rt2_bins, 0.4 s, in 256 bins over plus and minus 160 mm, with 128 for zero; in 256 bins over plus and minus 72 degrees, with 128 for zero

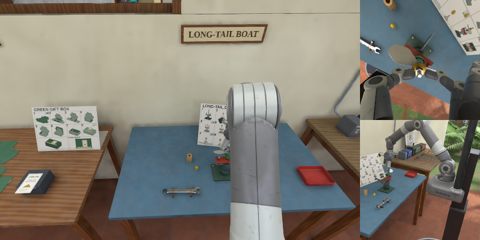R 649 -142 228, 4 -5 -100, 56 -83 7, 20, tips 0 -23 158, 30 124 158, 0 20 160, -30 124 157. Base. Camera 26 154 928, 78 -2 -63, -3 -100 0

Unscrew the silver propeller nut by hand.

0 127 128 128 127 128 42 222 128 128 128 128 128 128 128 128 128 128 128 128 128 128 128
